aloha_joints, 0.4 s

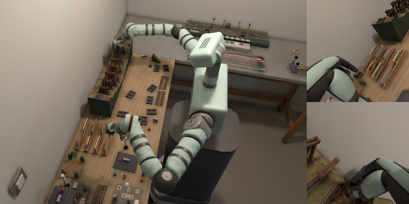R joints 59 74 -53 77 93 -62 36, 597 -432 167, -1 0 -100, 100 0 -1, 10, tips 13 28 105, 17 51 105, 4 51 105. L joints 53 88 -40 130 92 -77 68, 432 260 232, 0 0 -100, -97 26 0, 50, tips 13 4 104, 13 -82 105, 5 -36 62. Torso joints 296. Base. Camera 189 984 1394, 6 -64 -76, -98 -17 7
[0.934, 1.535, -0.703, 2.275, 1.614, -1.338, 1.195, 0.62, 0.013, 0.004, 0.104, 0.013, -0.082, 0.105, 0.005, -0.036, 0.062, 1.034, 1.292, -0.917, 1.343, 1.618, -1.087, 0.622, 0.13, 0.013, 0.028, 0.105, 0.017, 0.051, 0.105, 0.004, 0.051, 0.105, 0.296, 0.000, 0.000, 0.000]

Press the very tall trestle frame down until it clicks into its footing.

[0.932, 1.539, -0.701, 2.280, 1.613, -1.336, 1.197, 0.62, 0.013, 0.004, 0.104, 0.013, -0.082, 0.105, 0.006, -0.036, 0.062, 1.079, 1.281, -0.936, 1.450, 1.563, -1.150, 0.789, 0.14, 0.013, 0.027, 0.105, 0.017, 0.051, 0.105, 0.004, 0.051, 0.105, 0.297, 0.000, 0.000, 0.000]
